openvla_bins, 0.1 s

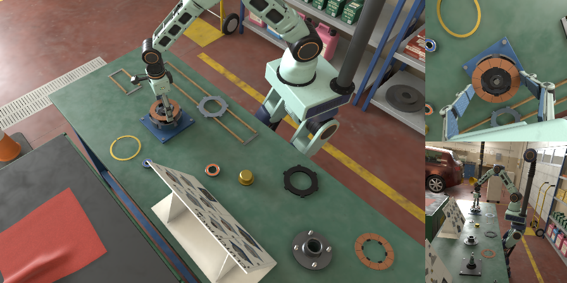R -193 -135 1338, 4 59 80, -42 -72 55, 116. Base. Camera 1077, -3 -59 -80

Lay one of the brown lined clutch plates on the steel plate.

128 130 132 128 128 128 197 128 128 128
